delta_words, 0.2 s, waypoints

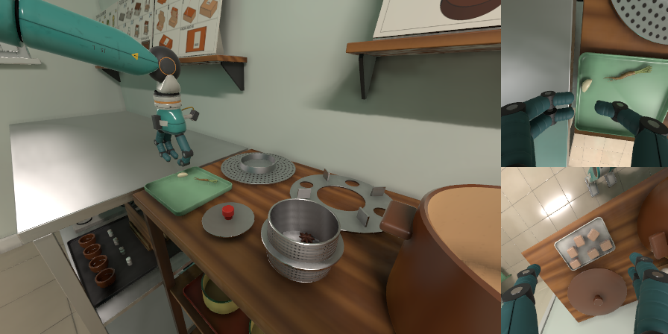R 467 69 -160, 0 100 0, -38 0 92, 126, tips 0 -75 146, 12 74 147, -12 74 147. L -200 217 492, -5 100 5, 77 8 -64, 26, tips 0 22 130, 12 -21 130, -12 -21 131. Base. Head 42 25. Camera 269, 0 42 91, 100 0 0

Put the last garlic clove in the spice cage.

R right 0i500500500m500500500 L right 0 tipaway 0 open 1t500500500i500500500m500500500 B500500500
